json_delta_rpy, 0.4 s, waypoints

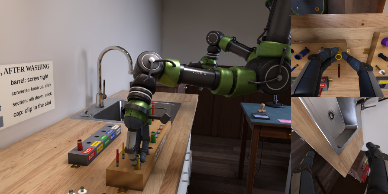R 392 -338 201, 67 -27 -70, 64 -26 72, 126, tips 0 -75 146, 12 74 147, -12 74 147. L 448 453 81, 0 0 -100, 7 100 0, 6, tips 0 13 146, 12 -11 148, -12 -10 147. Base. Camera 260 1032 365, 27 -94 -20, -96 -28 2

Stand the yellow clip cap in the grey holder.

{"right": {"position": {"x": 0.4, "y": 0.0, "z": -0.2}, "index": {"index_x": 0.0, "index_y": -0.1, "index_z": 0.0}, "middle": {"middle_x": 0.0, "middle_y": -0.1, "middle_z": 0.0}}, "left": {"position": {"x": -0.3, "y": 0.2, "z": 8.2}, "grip": 0.00, "thumb": {"thumb_x": 0.0, "thumb_y": -7.9, "thumb_z": -3.9}, "index": {"index_x": 0.0, "index_y": 7.2, "index_z": -3.9}, "middle": {"middle_x": 0.0, "middle_y": 5.3, "middle_z": -2.9}}, "base": {"forward": 0.1, "left": 0.0, "turn_left": 0.0}}
